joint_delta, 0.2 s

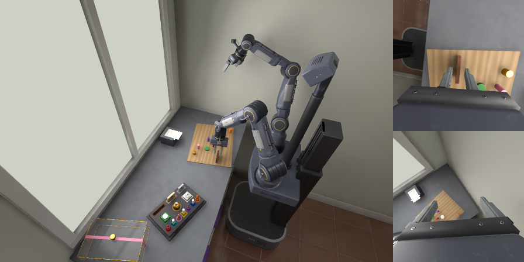R joints 2 6 22 62 -41 95 34, 462 -323 512, 41 -23 -88, -49 -87 0, 105. L joints -46 44 -23 106 -13 48 135, 400 56 82, -2 17 -99, 99 13 0, 29. Torso joints 500. Base. Camera 211 963 1169, 26 -67 -70, -93 -36 0

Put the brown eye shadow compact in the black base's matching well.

R501499500504501497501500 L518533511500491471513500 T501 B500500500
